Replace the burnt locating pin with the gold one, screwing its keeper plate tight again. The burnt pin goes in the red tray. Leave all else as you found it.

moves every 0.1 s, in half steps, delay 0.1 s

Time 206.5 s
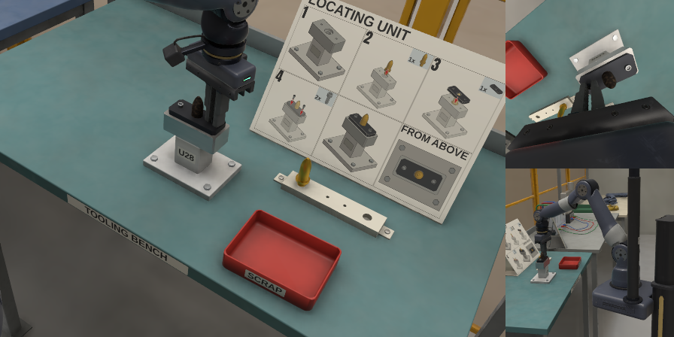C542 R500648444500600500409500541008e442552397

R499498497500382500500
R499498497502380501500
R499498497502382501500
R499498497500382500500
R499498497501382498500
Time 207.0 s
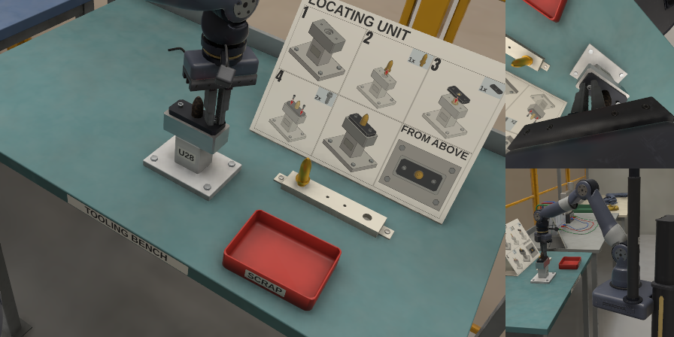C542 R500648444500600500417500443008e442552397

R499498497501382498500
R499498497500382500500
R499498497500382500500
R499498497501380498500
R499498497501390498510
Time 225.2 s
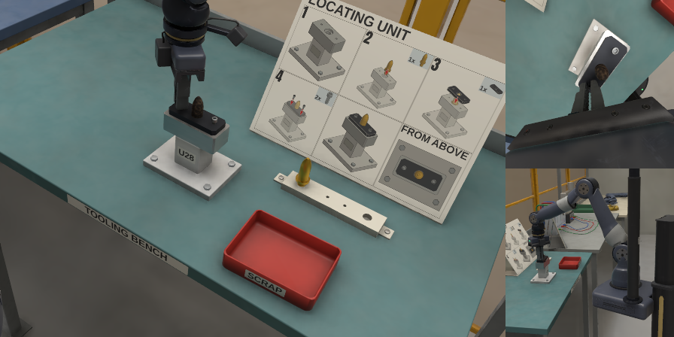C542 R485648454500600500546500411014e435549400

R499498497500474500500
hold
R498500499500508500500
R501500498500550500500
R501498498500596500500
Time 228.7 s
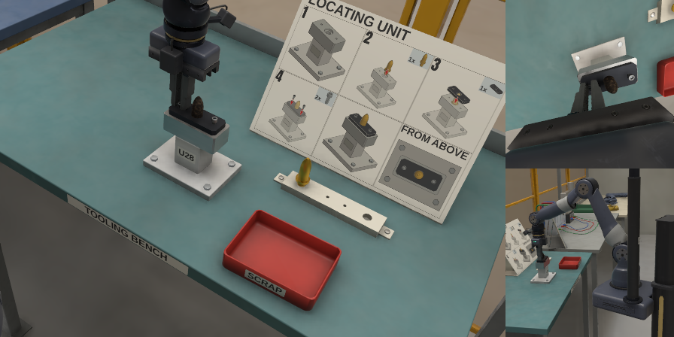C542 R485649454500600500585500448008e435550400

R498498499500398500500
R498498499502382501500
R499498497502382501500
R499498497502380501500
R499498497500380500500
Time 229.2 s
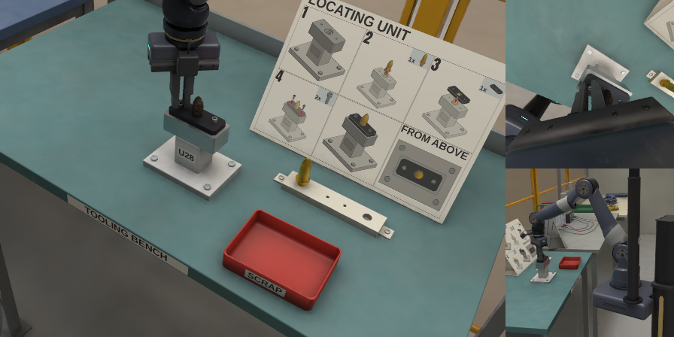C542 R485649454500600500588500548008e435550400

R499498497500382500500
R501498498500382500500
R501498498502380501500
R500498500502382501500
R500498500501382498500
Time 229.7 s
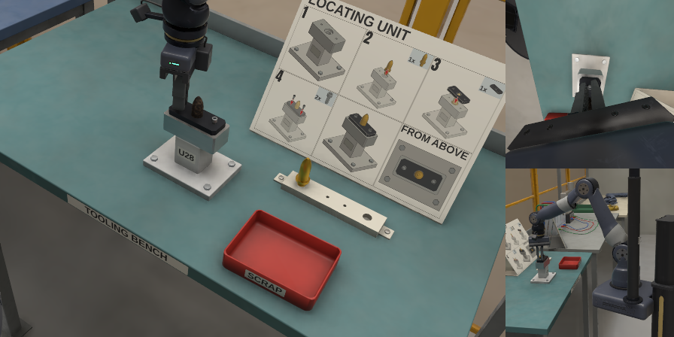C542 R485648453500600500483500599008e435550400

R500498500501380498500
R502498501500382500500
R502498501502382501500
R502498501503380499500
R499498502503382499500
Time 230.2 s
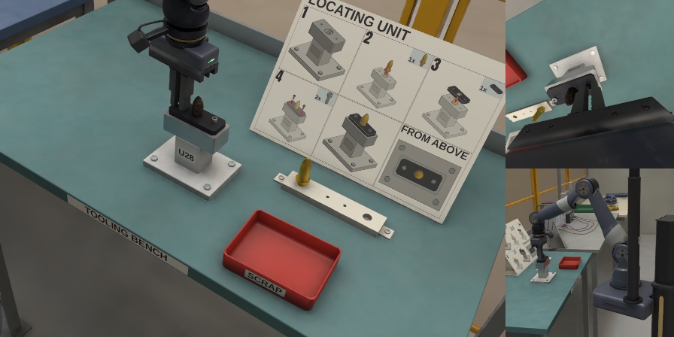C542 R485648453500600500407500538008e435550400

R499498502501382498500
R499498502500382500500
R499498502500382500500
R499498502502382501500
R499498502502382501500
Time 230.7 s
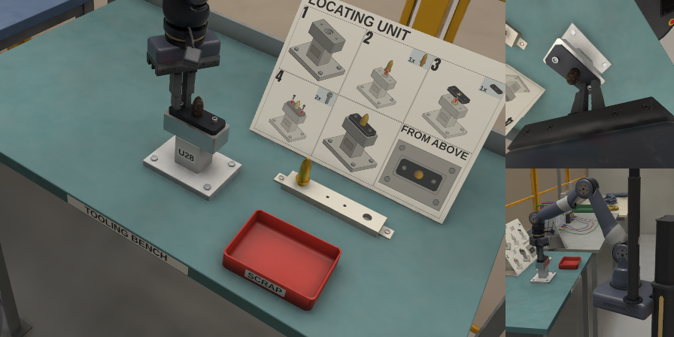C542 R485648453500600499433499425008e435550400

R497498501502382501500
R497498501502382501500
R497498501502380501500
R497498501502380501500
R497498501502390501510
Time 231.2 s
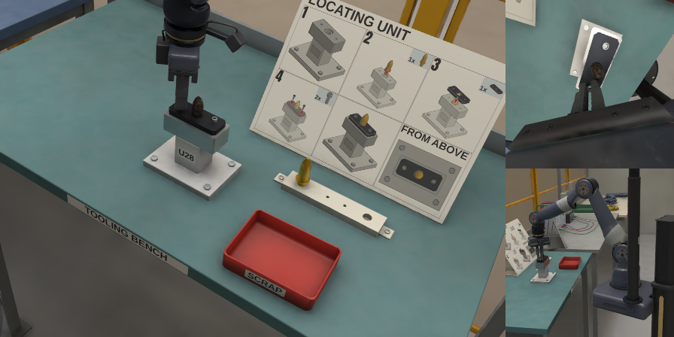C542 R485648453500600499528499404008e435550400

R497498501502432501506
R498498499502476501500
hold
R498498499
R498498499501500498500
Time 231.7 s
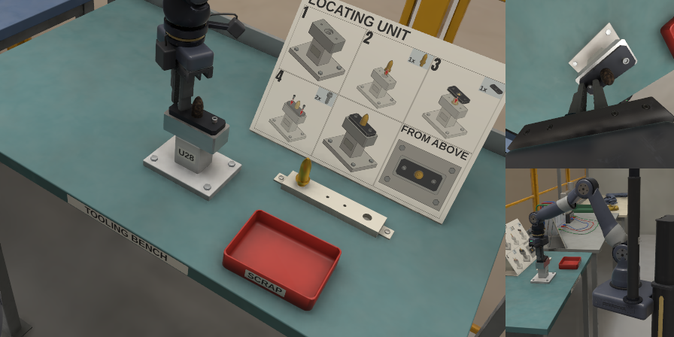C542 R485648454500600500556500417014e435550400

R499498497501508498500
R499498497500550500500
R499500497499596502500
R498500499500614500500
R499498497500618500500
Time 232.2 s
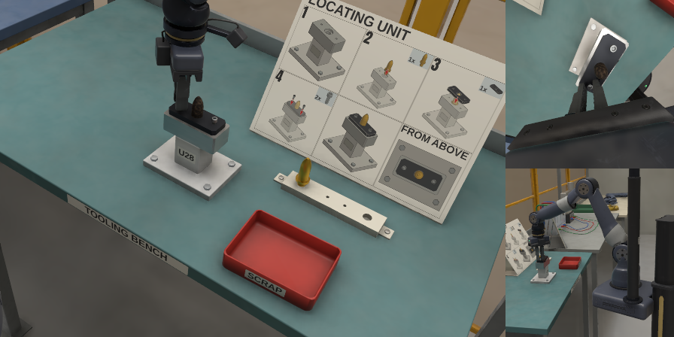C542 R485648454500600500489500401014e435549400

R499498497500618500500
R499500497500620500500
R498500499500618500500
R498498499500618500500
R499498497500618500500
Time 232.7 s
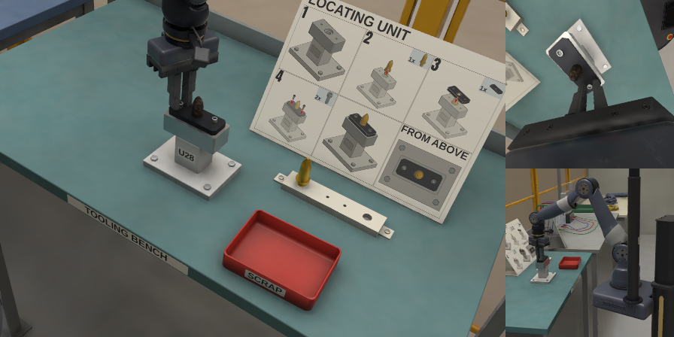C542 R485648454500600500410500457014e435549400

R499498497500618500500
R501500498500620500500
R500500500500620500500
R499498497500620500500
R499498497500618500500
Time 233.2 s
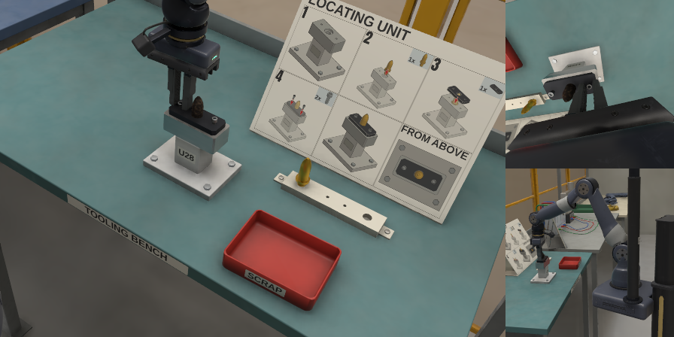C542 R485648454500600500422501563014e435550400

R499498497502618501500
R498500499502618501500
R499500497500620500500
R499500497500618500500
R499498497500620500500
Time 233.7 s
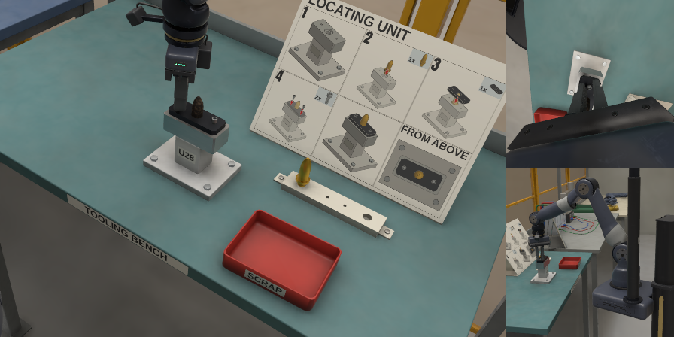C542 R485649453500600500523500597014e435550400

R499498497500618500500
R500498500500618500500
R498498499500620500500
R499498497500618500500
R499500497500618500500
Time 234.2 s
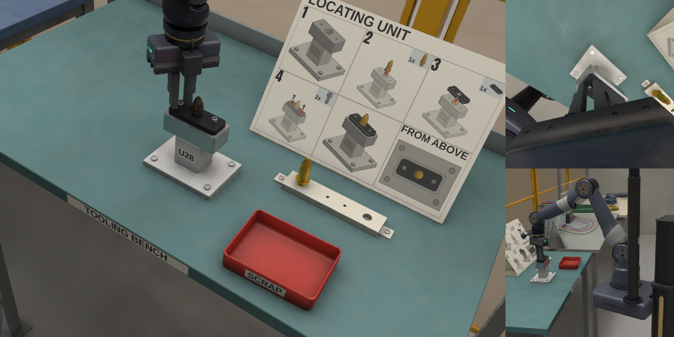C542 R485648453500600500598500521014e435550400

R499500497500618500500
R498500499500610500485
R498498499500570500500
R499498497500524500500
R498498499
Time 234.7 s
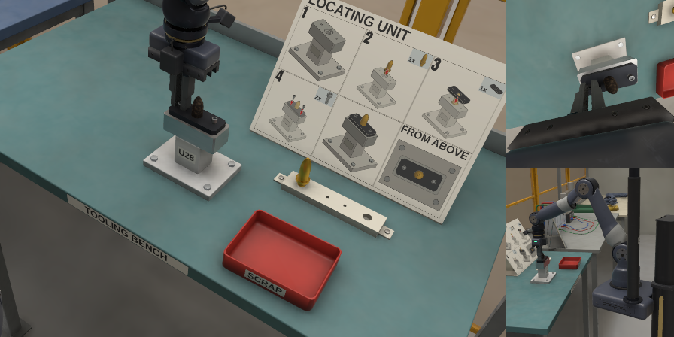C542 R485649453500600500585500448008e435550400

hold
hold
R498498499500450500500
R498498499500400500500
R498498499500382500500
R498498499502382501500
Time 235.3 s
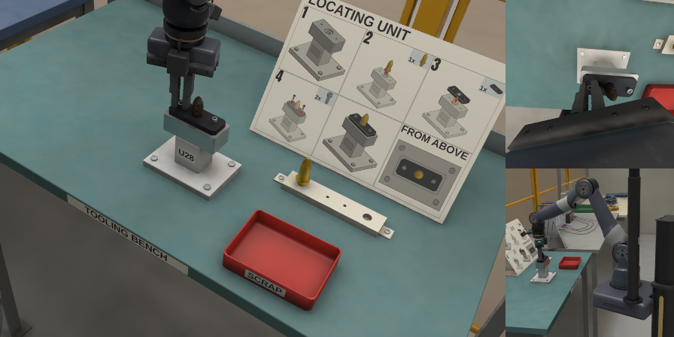C542 R485649453500600499600500505008e435550400

R498498499502382501500
R498498499502382501500
R498498499500382500500
R500498500500380500500
R500498500502382501500
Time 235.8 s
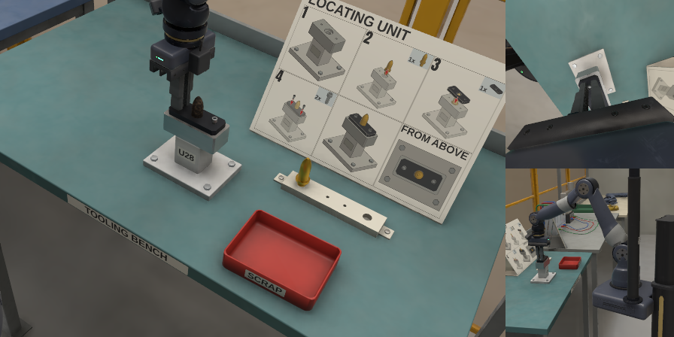C542 R485649453500600499528501596008e435550400

R500498500502382501500
R500498500503382499500
R500498500503382499500
R500498500500382500500
R500498500500382500500
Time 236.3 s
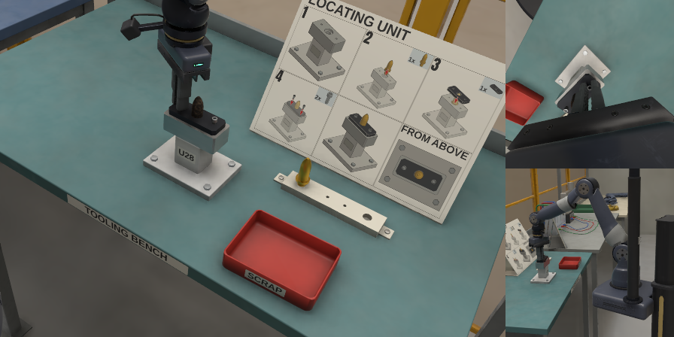C542 R485648453500600499426500567008e435550400

R500498500502382501500
R500498500503382499500
R499498502503380499500
R499498502500380500500
R499498502500382500500
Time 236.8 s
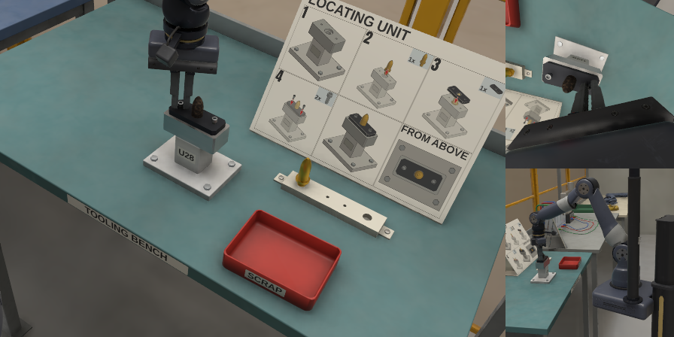C542 R485648453500600499408500462008e435550400

R499498502502382501500
R499498502502382501500
R497498501503382499500
R497498501503382499500
R497498501500382500500
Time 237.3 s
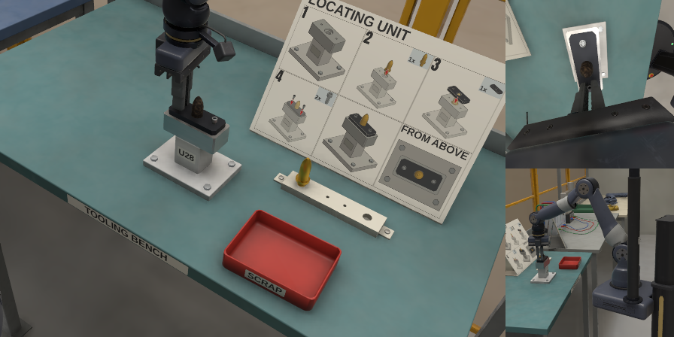C542 R485648453500600500483500401008e435549400

R497498501500380500500
R497498501502388501510
R498498499502430501506
hold
R499498497
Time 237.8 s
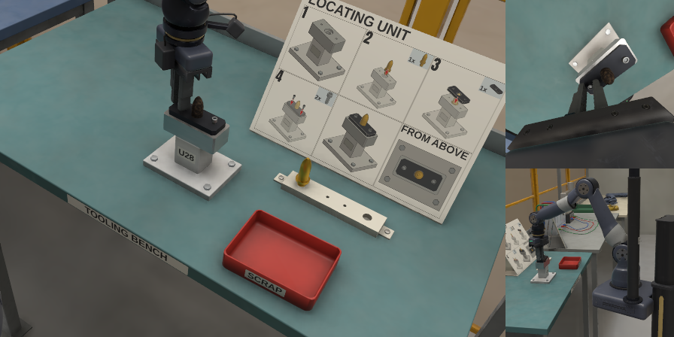C542 R485648454500600500556500417014e435549400

R499498497500508500500
R499498497500550500500
R498498499500594500500
R498500499500616500500
R499500497500618500500
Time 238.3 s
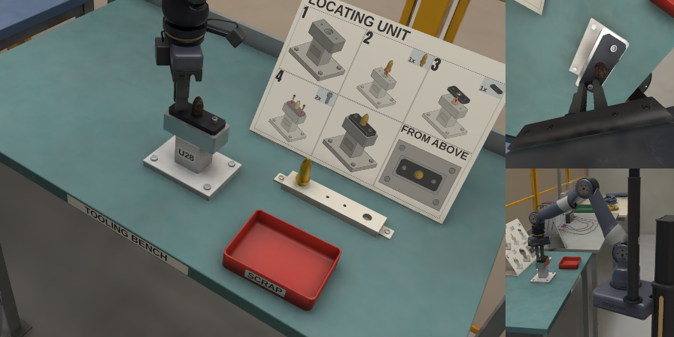C542 R485648454500600500500500400014e435549400

R499500497500620500500
R501498498500620500500
R501498498500620500500
R499498497500620500500
R499500497500618500500
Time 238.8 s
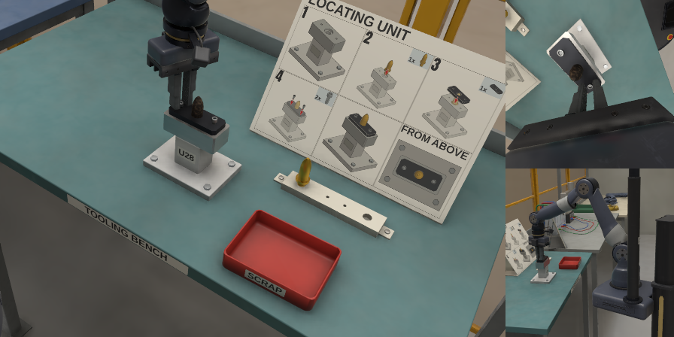C542 R485648453500600500405500468014e435549400

R498500499500618500500
R498498499500618500500
R499498497500620500500
R499498497502618501500
R499500497502618501500
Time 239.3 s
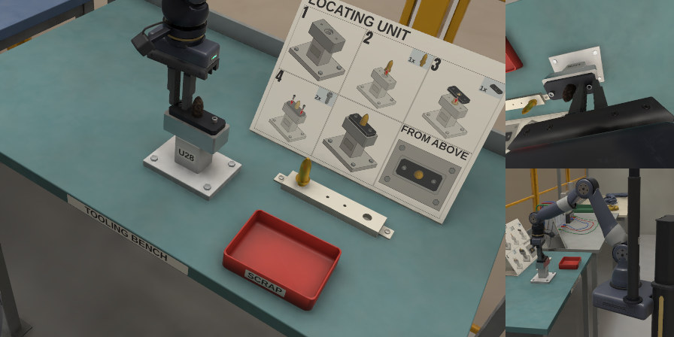C542 R485648453500600500430500571014e435549400

R499500497500620500500
R499500497500618500500
R500498500500618500500
R500498500500618500500
R498498499500618500500
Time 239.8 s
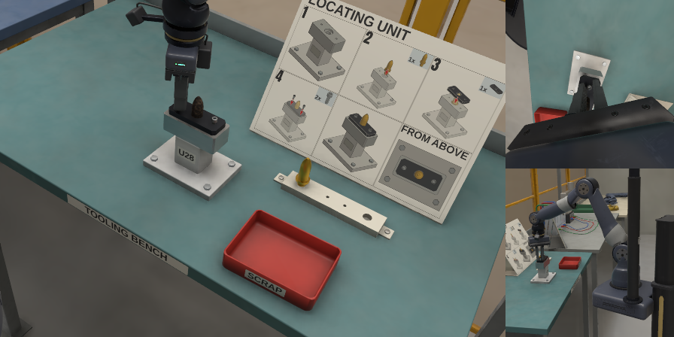C542 R485648454500600500534500594014e435550400

R499498497500618500500
R499498497500618500500
R499500497500620500500
R499500497500620500500
R499500497500618500500
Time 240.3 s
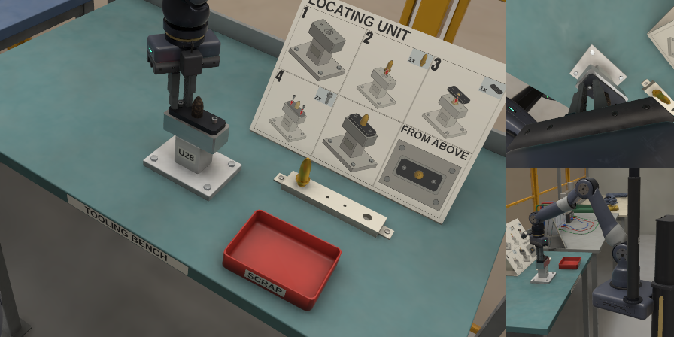C542 R485649453500600500598500521014e435550400

R499498497500618500500
R498498499500610500485
R498498499501568498500
R499498497501524498500
R498498499500504500500
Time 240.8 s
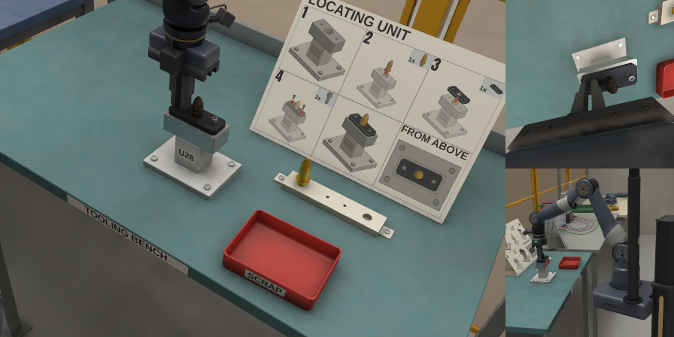C542 R485648453500600500585500448009e435549400

hold
hold
R498498499500450500500
R498498499500400500500
R498498499500384500500
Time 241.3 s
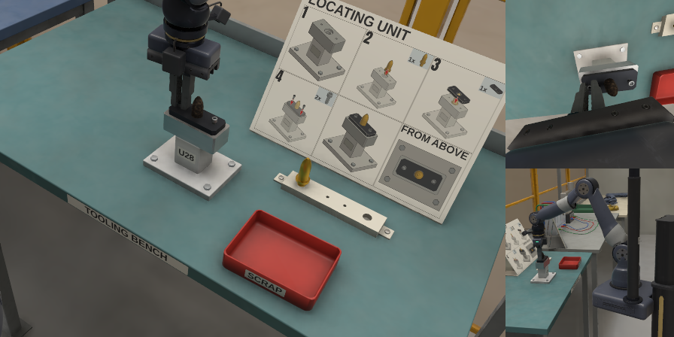C542 R485648453500600500600500493008e435550400

R498498499500382500500
R498498499500380500500
R499498497502380501500
R499498497502382501500
R501498498500382500500
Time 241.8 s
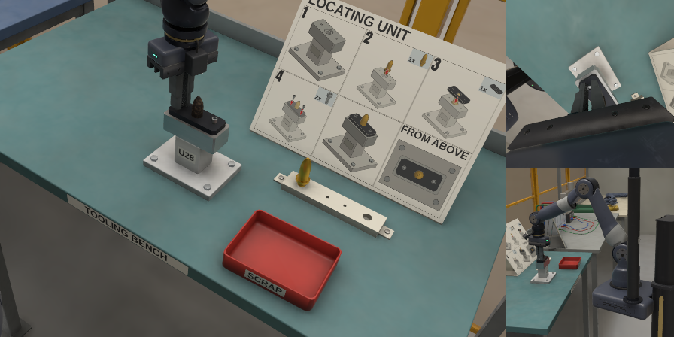C542 R485648453500600500558500581008e435549400

R500498500500382500500
R500498500500380500500
R500498500501380498500
R500498500501380498500
R500498500500382500500
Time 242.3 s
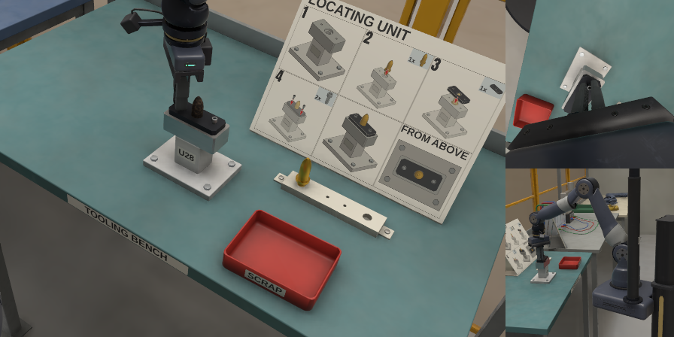C542 R485648453500600500452500588008e435549400

R500498500500382500500
R500498500502382501500
R500498500502382501500
R499498502500382500500
R499498502500382500500
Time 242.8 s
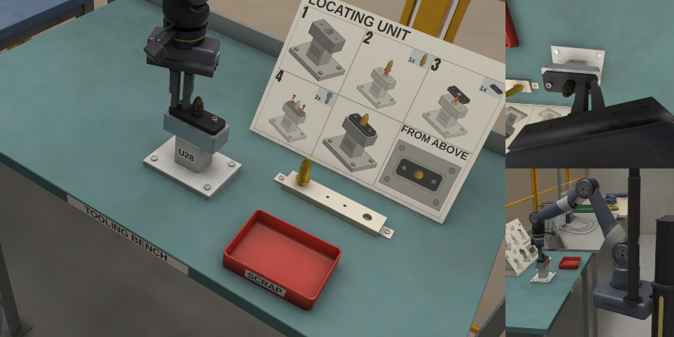C542 R485648453500600499400500494008e435550400

R499498502502382501500
R499498502502382501500
R499498502502382501500
R497498501503380499500
R497498501503380499500
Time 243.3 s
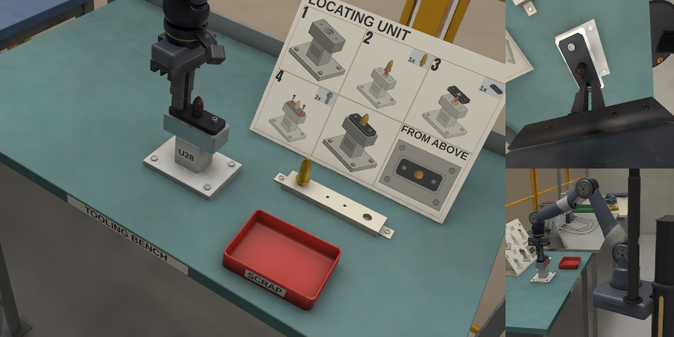C542 R485648453501600500473500404008e435549400

R497498501502382501500
R497498501500382500500
R497498501500390500510
R498498499502432501506
R498498499502474501500
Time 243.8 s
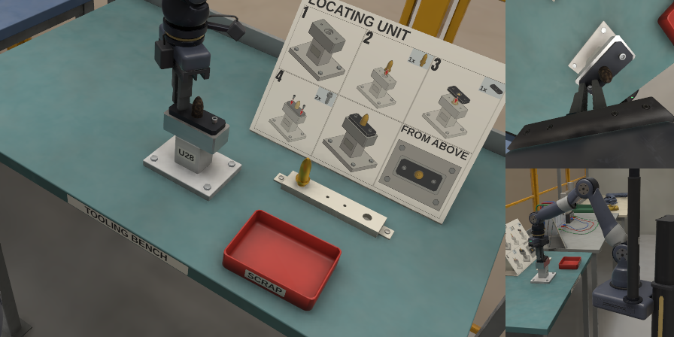C542 R485648454500600500556500417014e435549400

hold
R499498497500508500500
R499500497500550500500
R499500497500596500500
R499500497500616500500
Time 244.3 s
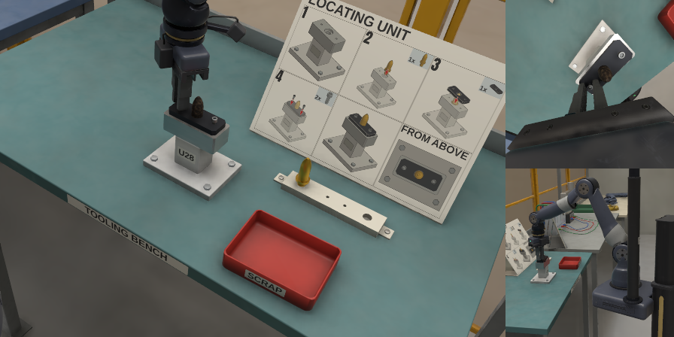C542 R485648454500600500511500401014e435549400

R499498497500618500500
R498498499500618500500
R498498499500620500500
R499500497500618500500
R501500498500618500500
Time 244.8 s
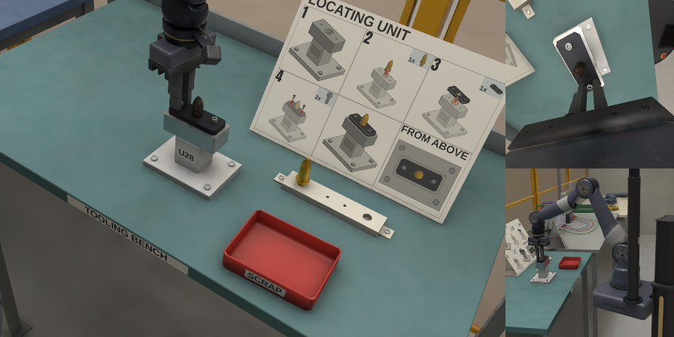C542 R485648453500600500421500438014e434549400

R501498498500618500500
R499498497500620500500
R499498497500620500500
R498500499502618501500
R498500499502620501500
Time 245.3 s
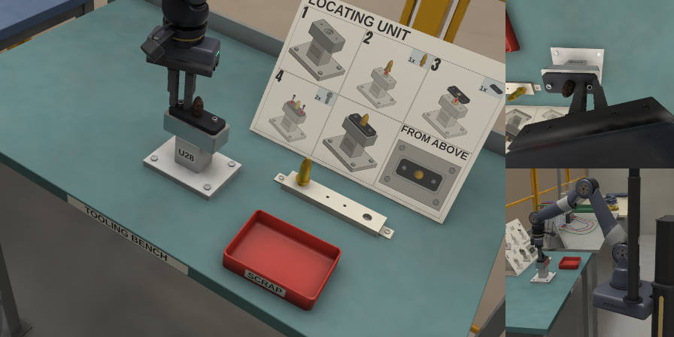C542 R485648454500600500410500544014e435549400

R499498497500620500500
R499498497500618500500
R498498499500618500500
R499498497500618500500
R501500498500618500500
